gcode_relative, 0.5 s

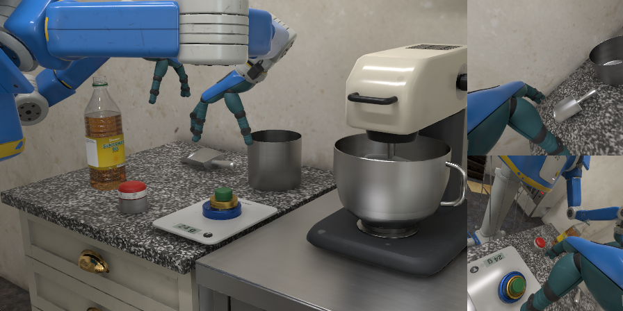R 443 -315 180, 0 0 -100, -26 97 0, 96, tips 15 -12 123, 21 102 126, 4 106 125. L 614 4 207, 0 0 -100, -100 0 0, 96, tips 15 12 123, 21 -106 124, 4 -106 125. Camera -417 -1071 466, 74 62 -27, 64 -77 -2

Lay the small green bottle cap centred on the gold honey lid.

T1 G91 G1 X-0.5 Y-0.4 Z1.7
T2 G91 G1 X0.0 Y-0.1 Z0.0
